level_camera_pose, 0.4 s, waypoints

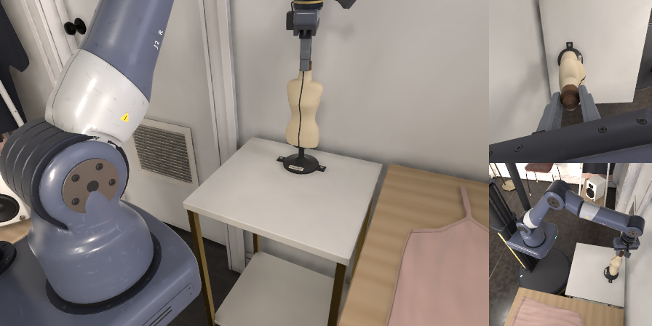R 132 223 777, 0 100 0, -25 0 -97, 27. Base. Camera 507, -3 54 84, 100 5 0
R533556444500600500475500403027 B500500500

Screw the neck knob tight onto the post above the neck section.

R533556444500600500411500454018
